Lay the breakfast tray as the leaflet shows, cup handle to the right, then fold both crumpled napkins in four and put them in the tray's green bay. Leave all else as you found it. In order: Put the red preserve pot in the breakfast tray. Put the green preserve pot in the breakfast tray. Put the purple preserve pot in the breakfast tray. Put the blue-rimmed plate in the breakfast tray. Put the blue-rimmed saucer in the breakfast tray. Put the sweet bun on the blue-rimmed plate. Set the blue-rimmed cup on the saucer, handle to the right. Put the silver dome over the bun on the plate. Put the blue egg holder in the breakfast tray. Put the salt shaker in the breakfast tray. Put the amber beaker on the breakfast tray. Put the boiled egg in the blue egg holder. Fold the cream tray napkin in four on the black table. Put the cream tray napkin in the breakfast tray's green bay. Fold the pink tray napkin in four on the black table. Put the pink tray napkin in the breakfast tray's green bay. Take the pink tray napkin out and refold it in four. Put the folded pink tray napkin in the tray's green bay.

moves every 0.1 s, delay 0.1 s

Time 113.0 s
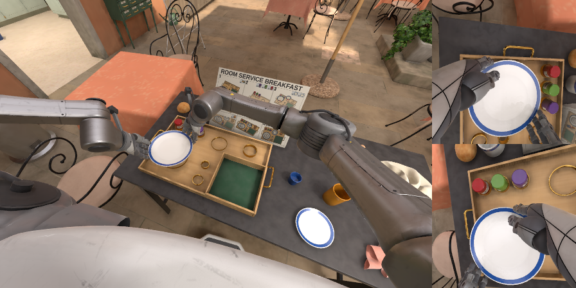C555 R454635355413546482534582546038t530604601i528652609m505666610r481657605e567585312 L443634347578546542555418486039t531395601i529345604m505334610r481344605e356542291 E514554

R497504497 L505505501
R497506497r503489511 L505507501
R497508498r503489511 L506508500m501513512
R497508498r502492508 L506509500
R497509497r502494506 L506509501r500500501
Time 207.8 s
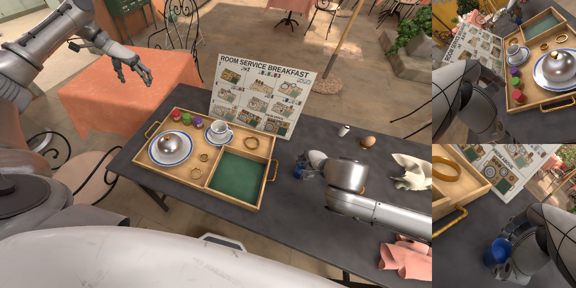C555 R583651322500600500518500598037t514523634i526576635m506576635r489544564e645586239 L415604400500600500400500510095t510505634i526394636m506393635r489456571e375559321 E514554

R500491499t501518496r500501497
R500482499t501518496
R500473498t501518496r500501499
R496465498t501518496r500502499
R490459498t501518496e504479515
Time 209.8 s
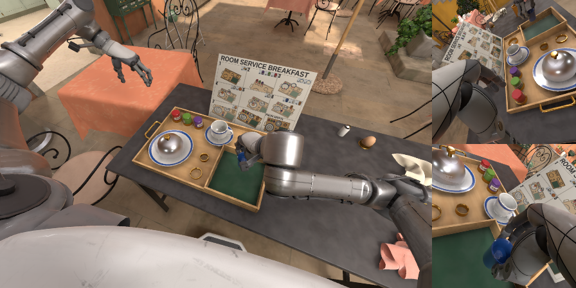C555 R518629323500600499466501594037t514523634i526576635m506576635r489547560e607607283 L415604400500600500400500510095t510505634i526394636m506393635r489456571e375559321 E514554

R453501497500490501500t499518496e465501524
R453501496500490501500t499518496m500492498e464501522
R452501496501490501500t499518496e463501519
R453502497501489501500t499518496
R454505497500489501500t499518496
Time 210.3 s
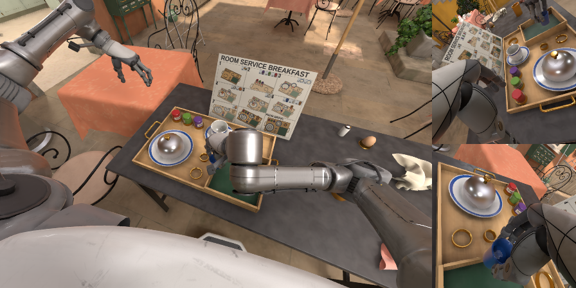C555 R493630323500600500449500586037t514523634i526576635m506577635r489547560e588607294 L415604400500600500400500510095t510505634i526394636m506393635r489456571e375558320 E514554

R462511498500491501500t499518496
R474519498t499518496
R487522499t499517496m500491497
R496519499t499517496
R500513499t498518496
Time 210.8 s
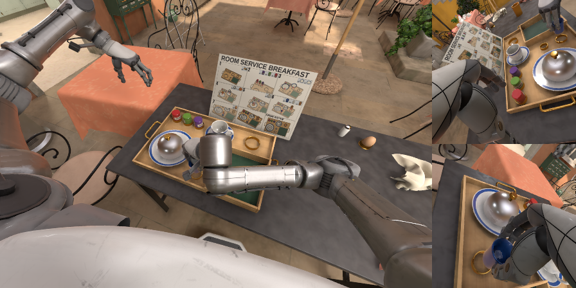C555 R478639322500600499441501581037t514523634i526576635m507576635r489547560e579611294 L415604400500600500400500510095t510505634i526394636m506393635r489456571e376559320 E514554

Rt498518496
Rt498518496
Rt498518496
Rt498518496
R501499499t498518496
Rt498518496
Rt498518496
R501499499t498518496
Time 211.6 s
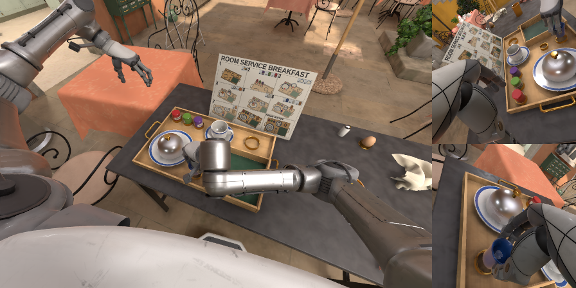C555 R478641323500600499441500581037t514523634i526576635m507576635r489547560e579611293 L415604400500600500400500510095t510505634i526394636m506393635r489456571e375559320 E514554

Rt498518496
Rt498518496
Rt498518496
R501499499t498518496
R501500499t498518496
R501502499t498518496
R501504498t498518496
R501504498t498518496
R501504499t498518496
R500504499t498518496
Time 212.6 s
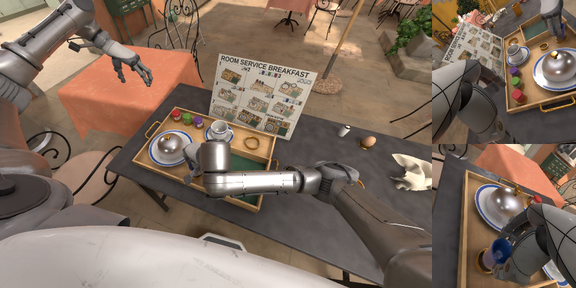C555 R478643322500600499441500581037t514523634i526576635m507576635r489547560e580612292 L415604400500600500400500510095t510505634i526394636m506393635r489456571e375559320 E514554

R500505499t497518496
R500505499t497518496e501499502
R501505499t497518496e501498502
R501505499501499499500t497518496
R501505498t497518496
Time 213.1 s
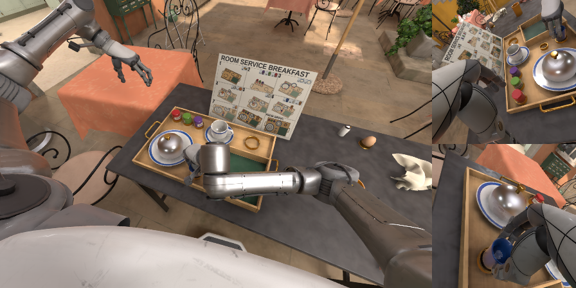C555 R478646323500600500441500581037t514523634i526576635m507576635r489547560e580612292 L415603400500600500400500510095t510505634i526394636m506393635r489456571e375558320 E514554

R501504498500500500500t497518496
R501504499t497518496
R501505499t497518496
R501504499t497518496
R500503499t497518496
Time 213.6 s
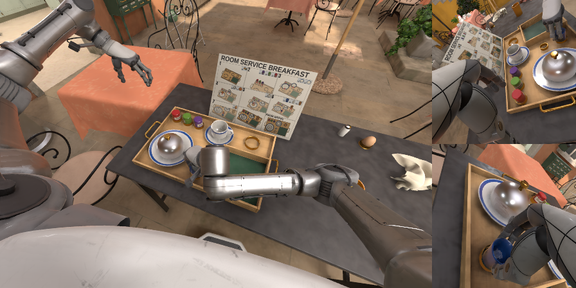C555 R478649322500600500441500580037t514522634i526576635m507576635r489547560e580614291 L415604400500600500400500510095t510505634i526394636m506393635r489456571e375558320 E514554

R501499499t497518496
Rt497518496m500492498
Rt497518496
Rt497518496
Rt497518496
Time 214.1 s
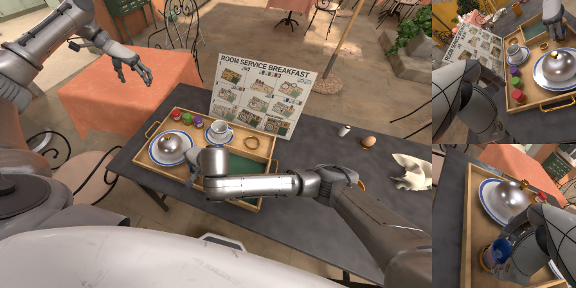C555 R478649323500600500441500580037t514522634i526576635m507576635r489547560e580614291 L415604400500600500400500510095t510505634i526394636m506393635r489456571e376558321 E514554

Rt497518496
Rt498512498i500495499m500495499
Rt499503500i500499500m500499500
Rt500499500i500501500m500501500
hold
Rt500499500i500501500m500501500
Rm500501500
Rt499497500i500504500m500504500
Rt499493500i499509500m500508500r500498504
Rt499491500i499511500m500510500r500497507
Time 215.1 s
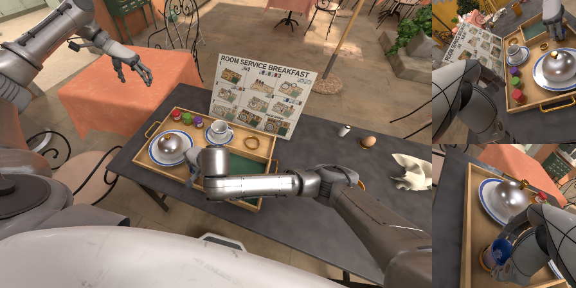C555 R478649323500600500441500580048t513518634i526581636m507582635r489547561e580614291 L415604400500600500400500510095t510505634i526394636m506393635r489456571e376558320 E514554

Rt499494500m500508500r500497507
Ri500504500r500499506
Rr500499504
Rr500500503
Rr500500502
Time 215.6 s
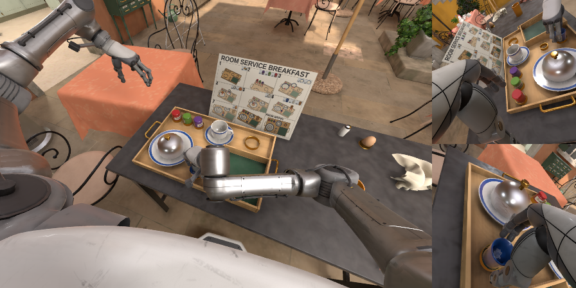C555 R478649323500600500441500580062t512512634i525589636m507590635r489543570e580614291 L415604400500600500400500510095t510505634i526394636m506393635r489456571e375558320 E514554

hold
hold
R500493498t500503500i500498500m500497500
R501485498i500499500m500499500
R501474499t500508499i500496499m500496499r500500499
R503466499t500502500i500498500m500499500r500500501
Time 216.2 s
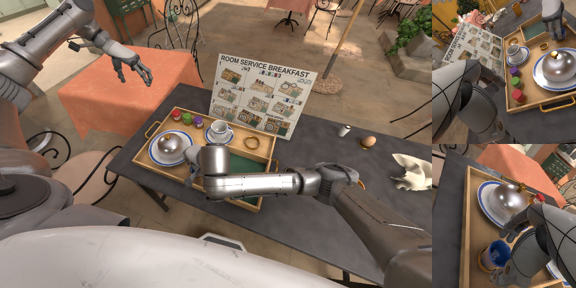C555 R478643322500600500441500581056t513515634i525588635m507588635r489544571e580612293 L415604400500600500400500510095t510505634i526394636m506393635r489456571e375558320 E514554

R510459500501501500500t500505500i500497500m500496500r500500499
R520459501501502500500t500498500i500501500m500500501r500500501e512480512
R534470503500506500500e524485503
R546484504500511500500i500501500m500502500e532493493
R553492505500513500500
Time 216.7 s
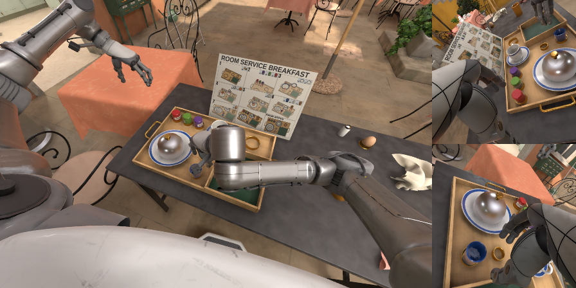C555 R491627324499600501448499585055t513516634i525587635m507586636r489544572e589605295 L415604400500600500400500510095t510505634i526394636m506393635r489456571e376558320 E514554

R555495505500513499500
R555495506499512499500
R554496506499512499500
R555496506500512499500
R555496506500512499500e539490475
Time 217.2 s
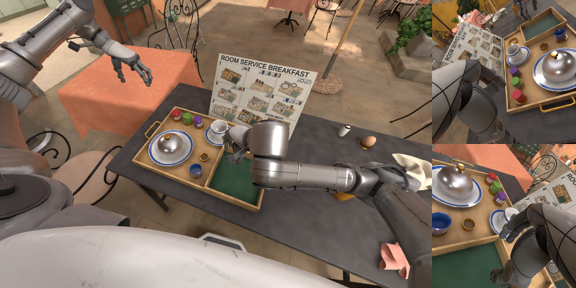C555 R521624328500600501469499595055t513515634i525587635m507587635r489544572e609604284 L415603400500600500400500510095t510505634i526394636m506393635r489456571e375558320 E514554

R555496507500512500500e538487474
R554496507500512500500
R554497508500511499500
R554497508500511499500
R554498509500511499500
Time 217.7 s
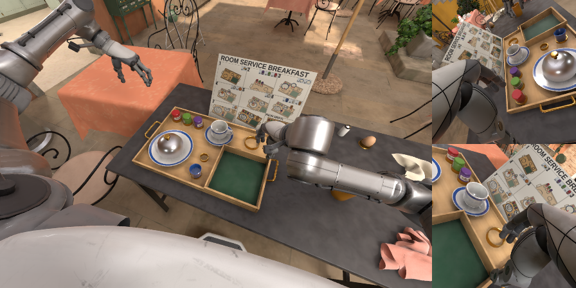C555 R546623332500600500487500599055t513515634i525587635m507587635r489544572e627598269 L415604400500600500400500510095t510505634i526394636m506393635r489456571e375559321 E514554

R554498509500511500500
R553498511501510500500e525482473
R553499511501509499500
R553500512500509499500
R554500512500509500500
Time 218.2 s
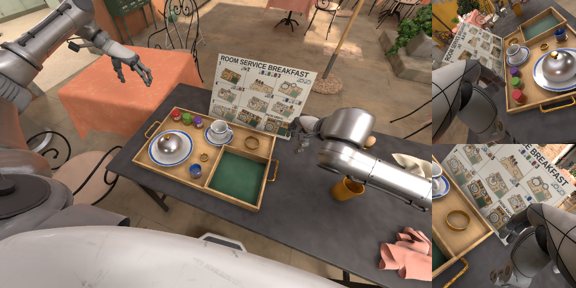C555 R573623338500600500504500600055t513515634i525587635m507587635r489544572e639589255 L415604400500600500400500510095t510505634i526394636m506393635r489456571e375559321 E514554

R553500513501509500500
R553501513501509500500
R553501513500509500500
R553501514500509499500
R552501514501509499500
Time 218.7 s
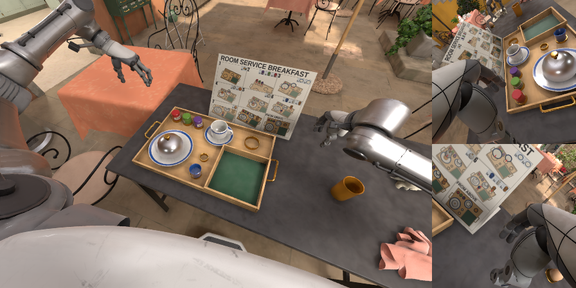C555 R603624346500600499522501598055t513515634i525587635m507587635r489544572e644583246 L415604400500600500400500510095t510505634i526394636m506393635r489456571e375559321 E514554

R552501514501510499500e505490495
R551501516501511500500
R551501518501511500500
R549503521501510499500
R547504524500508499500
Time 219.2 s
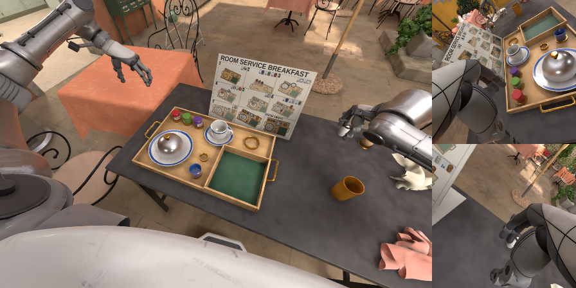C555 R627625354500600500537500593055t513515634i525587635m507587635r489544572e646579246 L415603400500600500400500510095t510505634i526394636m506393635r489456571e375558321 E514554

R544505529500507499500
R541506533501506499500
R537509536501507499500
R533512536501508499500
R523519527
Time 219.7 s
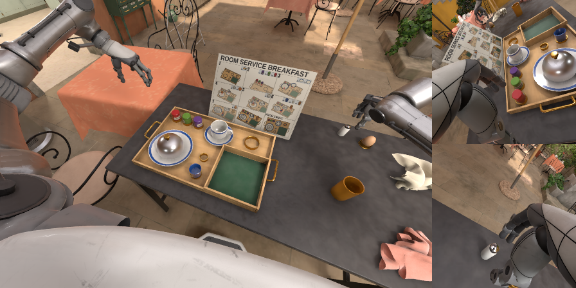C555 R648629371499600499549501587055t513515634i525587635m507587635r489544572e640581260 L415603400500600500400500510095t510505634i526394636m506393635r489456571e375558320 E514554

R514525517501503499500
R506525506501501499500
R501519501e493508506
R499510499
hold
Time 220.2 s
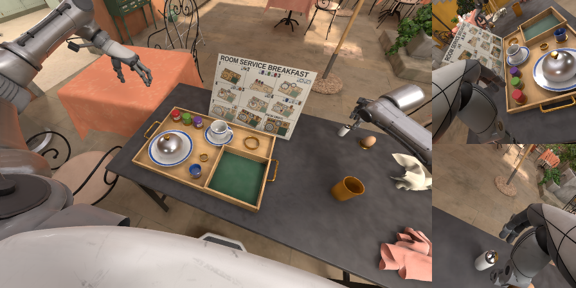C555 R652639376500600500551500586055t513515634i525587635m507587635r489544572e636585264 L415604399500600500400500510095t510505634i526394636m506393635r489456571e374558320 E514554

hold
hold
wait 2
R499499498
hold
R499499498
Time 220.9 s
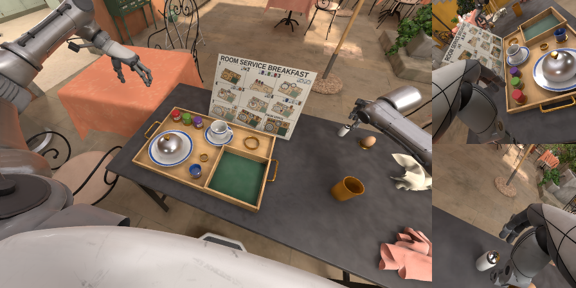C555 R651640376500600500551500586055t513515634i525587635m507587635r489544572e636585264 L415604399500600500400500510095t510505634i526394636m506393635r489456571e375559320 E514554

hold
hold
hold
R500503499t501504500i500497500m500496500
R500507499t500503500i500499500m500498500r500500499
R500512499t500509499i500496499m500496499r500500498
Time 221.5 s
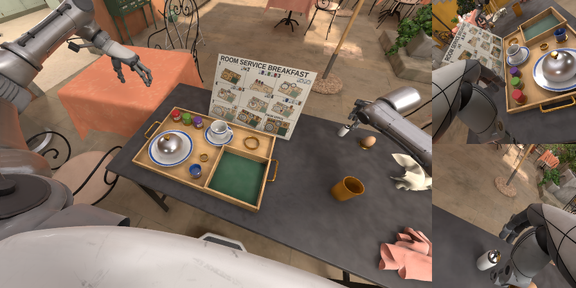C555 R651642376500600500551500586050t513518634i525585635m507585635r489544571e636586264 L415604399500600500400500510095t510505634i526394636m506393635r489456571e375559320 E514554

R501515500t500501500i500498500m500498500r500499500
R501518499t500503500i500498500m500497500r500499500
R501518499t500508499i500495500m500495499r500500498
R500514499t500498500i500500501m499500500r500501500
R500509499i500501500m500502500
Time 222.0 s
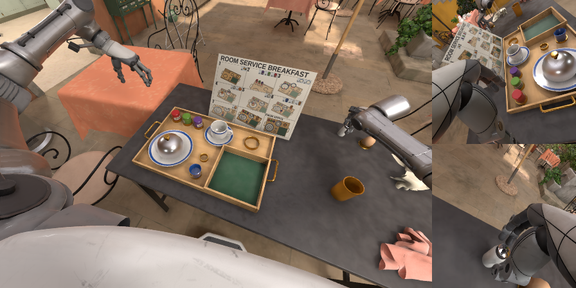C555 R651650376500600500551500586039t514525633i525580635m507580634r489543569e633590265 L415604399500600500400500510095t510505634i526394636m506393635r489456571e375559320 E514554

Rt499494501m500503501r500500502
R500501498
R500499499
hold
Rt500503500i500499500m500498500
Rt501506500i500496500m500495500
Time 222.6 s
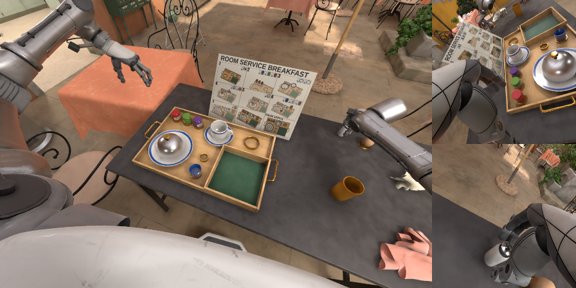C555 R651651376500600500551500586047t513519634i525583635m507583635r489543571e633591265 L415604399500600500400500510095t510505634i526394636m506393635r489456571e375559320 E514554

Rm500495500
Rt501505500i500496500m500495500
Rt501504500i500496500m500495500
Ri500496500m500495500
Rt501503500i500496500m500495500
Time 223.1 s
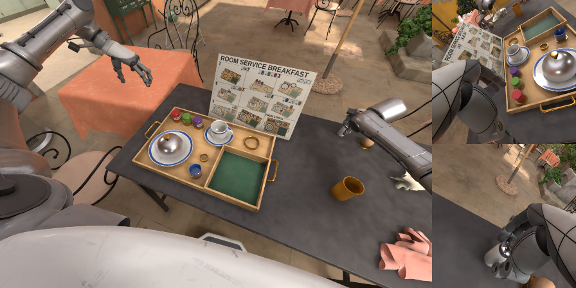C555 R651651376500600500551500586033t515526634i525577635m507575635r489543571e633591265 L415604399500600500400500510095t510505634i526394636m506393635r489456571e375559320 E514554

Rt501504500i500496500m500495500
Ri500496500m500495500
Rt501504500i500496500m500495500
Rt500499500i500496500m500499500
Ri500499500
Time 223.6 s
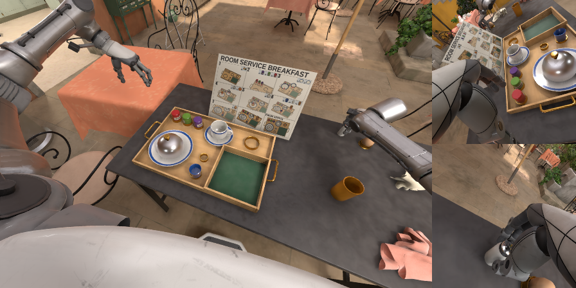C555 R651651376500600500551500586025t515529634i525571635m507570636r489543571e633591265 L415604399500600500400500510095t510505634i526394636m506393635r489456571e375559320 E514554

Rt501507498i500499499m500496498r500500499
Rt501515497i500497499m500493498r500500497
Rt501514497i499496499
Rt501512497i499495499m499494498r500500497
Rt501511497i499494499m499493497r500500497
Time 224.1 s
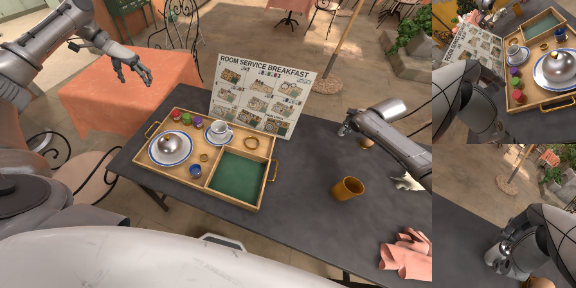C555 R651651376500600500551500586023t515531634i526571635m507569636r489543569e633591265 L415604399500600500400500510095t510505634i526394636m506393635r489456571e375559320 E514554

Rt501512497r500500497
Rt501512497m500493497r500500497
Rt501513496i499494498r500501497
R500493498t501513496r500501497
R499485498t501513496m500493497r500501497
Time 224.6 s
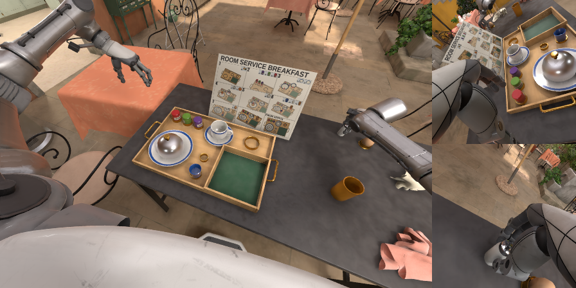C555 R651650376500600500551500586022t515531634i525571635m507569635r489544564e633591265 L415604399500600500400500510095t510505634i526394636m506393635r489456571e375559320 E514554

R499474497t501514496
R498465496t501514496i499493498r500501498
R495456494t501515496m500492497e511479498
R489453492500500501500t501516496i499492498r500501499
R475463487500496501500t501516496r500501499
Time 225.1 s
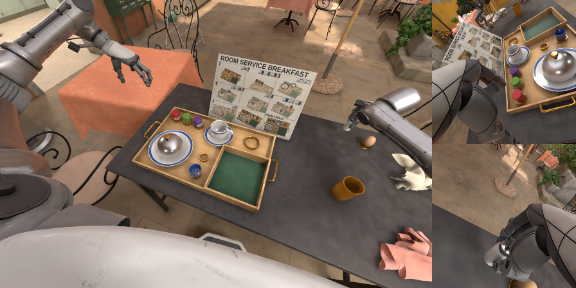C555 R649632374500600501551499586022t515531634i525571635m507568635r489546561e638582262 L415604399500600500400500510095t510505634i526394636m506393635r489456571e375558320 E514554

R462478482500492501500t501516496
R454490478499490501500t501516496
R452495478499490501500t501516496
R450498477499490501500t501516495
R450498477499490500500t501516495e502502493
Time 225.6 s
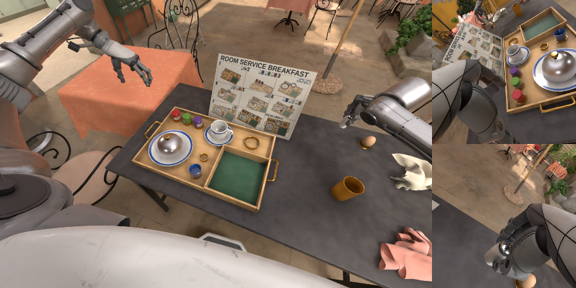C555 R629626366500600501538499592022t515531634i526571635m507568635r489546560e642582254 L415603400500600500400500510095t510505634i526394636m506393635r489456571e375558320 E514554

R450497478499490500500t501516495e501502496
R450498479499491501500t500516496e499504499
R449499480499491501500t500516496
R449499482499491501500t500516496
R448500483500490501500t500516495
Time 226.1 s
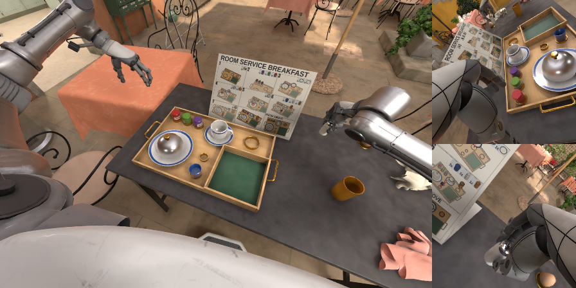C555 R604625355501600500523499597022t515531634i526571635m507568635r489546560e641584253 L415603400500600500400500510095t510505634i526394636m506393635r489456571e375558321 E514554

R448500484500491501500t500516495
R447500485499490501500t500516495
R447500487499489501500t500516495
R447501488499489501500t500516496e486509521
R447501489500489500500t500516496
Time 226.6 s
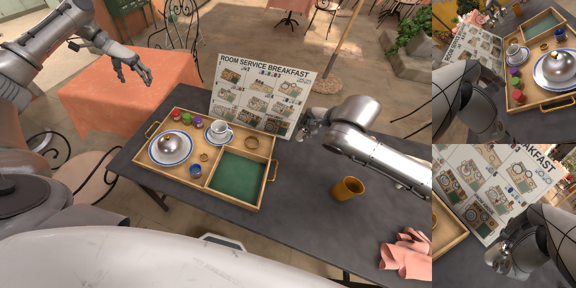C555 R577625348500600500506500600022t515531634i526571635m507568635r489546560e636591260 L415603400500600500400500510095t510505634i526394636m506393635r489456571e375558321 E514554

R448500490500489500500t500516496
R448501490500489501500t500516495
R447501492500489501500t500516495
R448501493500490500500t500516495
R448501493500490500500t500516495
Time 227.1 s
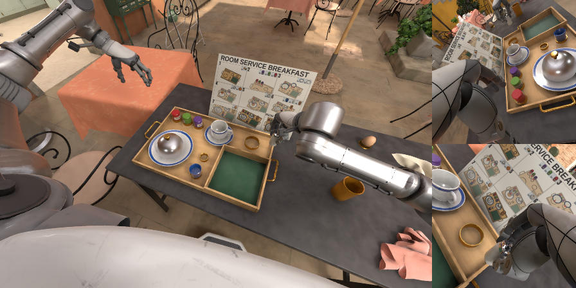C555 R549626344500600500487500599022t515531634i526571635m507568635r489546560e624597273 L415603400500600500400500510095t510505634i526394636m506393635r489456571e375558321 E514554

R448501493500490501500t500516495e471507527
R447502492500490501500t500516495
R448501492500489501500t500516496
R448502493500488500500t500516496
R448502494500487500500t500516496
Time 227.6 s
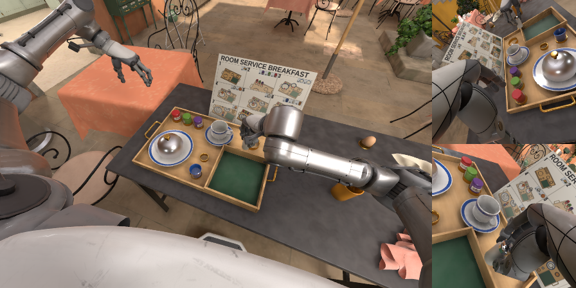C555 R522628341500600500469500595022t515531634i526571635m507568635r489546560e608601286 L415604400500600500400500510095t510505634i526394636m506393635r489456571e375559320 E514554

R447503495500490501500t500516495
R448504496500493501500t500516495e461504522
R448506498500494501500t500516495e459503520
R451508500500494501500t500516495e460503516
R461515501500495501500t500516496e468506508
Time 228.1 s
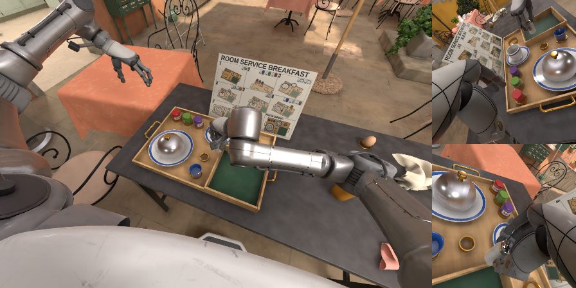C555 R495631340500600499454501589022t515531634i526571635m507568635r489546560e588603297 L415604399500600500400500510095t510505634i526394636m506393635r489456571e375558320 E514554

R474521501t500516496e479509501
R488521500501499501500t500516496
R496517499t500516495
R501509499t500516495
Rt500516495
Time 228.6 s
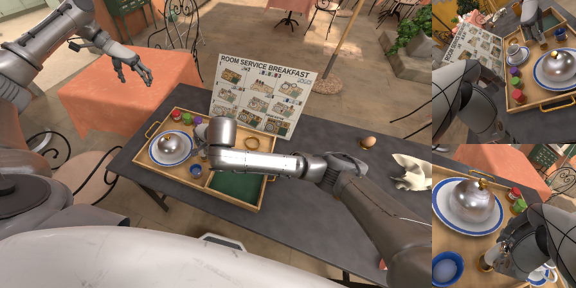C555 R485640341500600500451500587022t515531634i526571635m507568635r489546560e582607296 L415604399500600500400500510095t510505634i526394636m506393635r489456571e375559320 E514554

Rt500516496
Rt500516496
Rt500516496
Rt500516495
R502499499t500516495
Rt500516495
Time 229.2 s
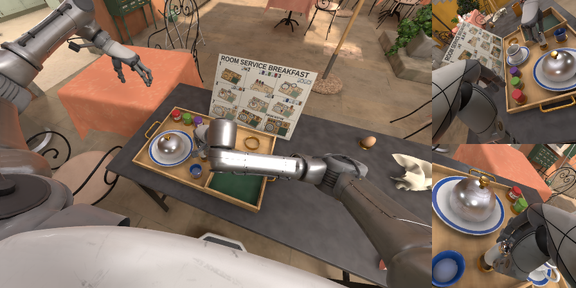C555 R485640341500600500451500587022t515531634i526571635m507568635r489546560e582608296 L415604399500600500400500510095t510505634i526394636m506393635r489456571e375559320 E514554

R502499499t500516496
Rt500516496
Rt499516496
Rt500516495
R501500499t499516495
R501501499t499516495
